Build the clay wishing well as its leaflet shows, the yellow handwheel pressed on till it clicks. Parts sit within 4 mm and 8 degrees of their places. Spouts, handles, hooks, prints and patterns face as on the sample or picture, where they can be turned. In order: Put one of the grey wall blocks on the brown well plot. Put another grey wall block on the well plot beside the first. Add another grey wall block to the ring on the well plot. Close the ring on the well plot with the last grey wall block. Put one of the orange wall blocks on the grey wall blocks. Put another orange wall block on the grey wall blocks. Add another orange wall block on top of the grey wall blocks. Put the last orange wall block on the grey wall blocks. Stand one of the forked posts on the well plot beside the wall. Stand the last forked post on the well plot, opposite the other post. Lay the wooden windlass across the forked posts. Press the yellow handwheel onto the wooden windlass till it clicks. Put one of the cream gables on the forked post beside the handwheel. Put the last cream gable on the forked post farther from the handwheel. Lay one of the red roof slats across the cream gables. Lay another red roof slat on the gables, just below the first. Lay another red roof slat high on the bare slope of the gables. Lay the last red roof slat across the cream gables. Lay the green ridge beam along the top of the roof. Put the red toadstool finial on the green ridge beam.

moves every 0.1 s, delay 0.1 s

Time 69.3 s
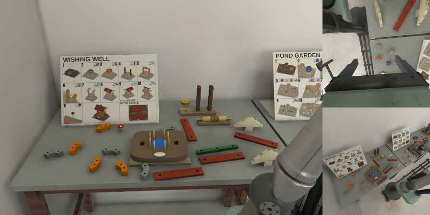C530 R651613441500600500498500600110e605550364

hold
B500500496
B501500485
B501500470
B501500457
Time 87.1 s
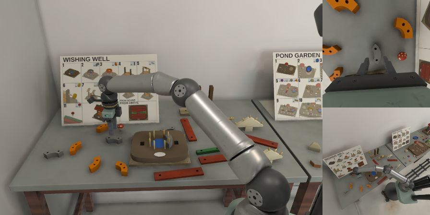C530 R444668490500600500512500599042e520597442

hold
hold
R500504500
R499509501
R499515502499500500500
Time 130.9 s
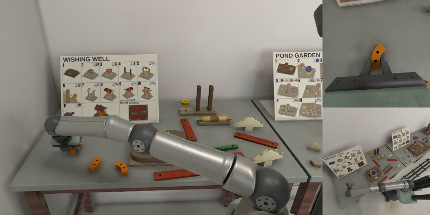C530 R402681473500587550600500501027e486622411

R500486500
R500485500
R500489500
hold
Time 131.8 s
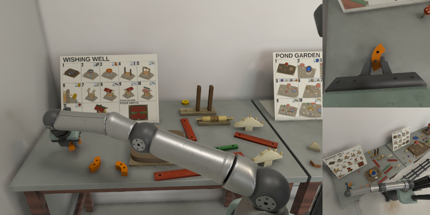C530 R402674473500587550600500501027e486621410

R513489499500495500500
R521482498499493500500e525441506
R529477497498490499500
R535473496497487499500
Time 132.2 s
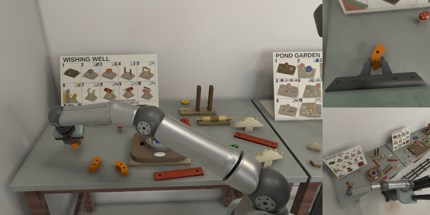C530 R407670473496587549600500507027e492603412

R540471495497486499500
R543473496497486499500
R544478495497485499500
R545482495498484499500
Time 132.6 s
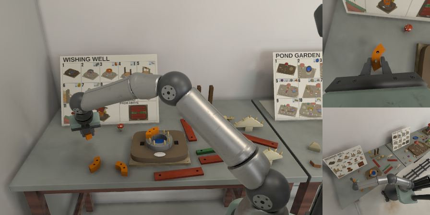C530 R424658471487589544596500528027e511577412

R547487496499483499500
R548493496499483499500
R549498495499483500500
R548501495499483500500
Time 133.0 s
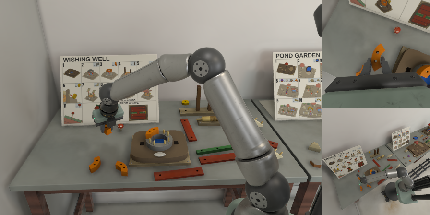C530 R445651469477589538585500552027e532561411

R549503496500483500500
R549505496501482501500e544486496
R548506495501483502500e543489497
R547507496501484502500e538491495
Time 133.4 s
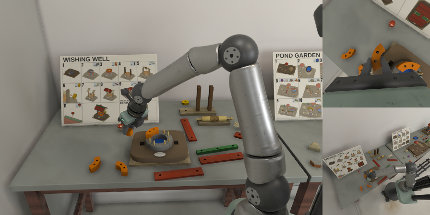C530 R466653466466589531568501573027e552553408

R542507497502484501500e533494495
R537506497502486501500
R529505498501490501500
R520503499501493501500
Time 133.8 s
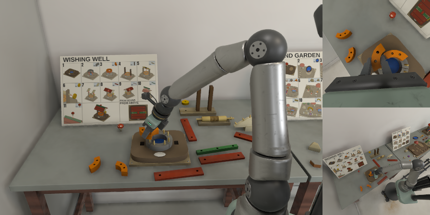C530 R485656464457587524549500587027e567550405

R511502500
R504501500500499500500
hold
R500500501
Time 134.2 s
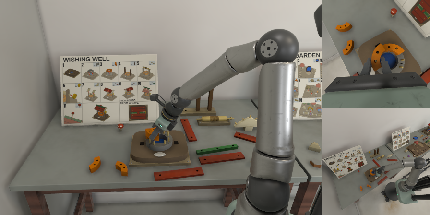C530 R491657463455587522544500590027e573550406

hold
hold
R500503500
R500506500500499501500
R500507500
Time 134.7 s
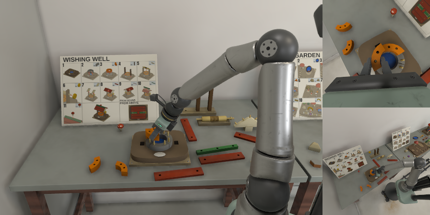C530 R491657463455587522544500590027e573550407

R500507500
R500509500
R500511501
R500511500
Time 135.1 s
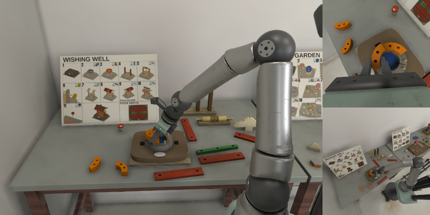C530 R491661463454586522543500590027e573551409

R500509500
R500505500
hold
hold
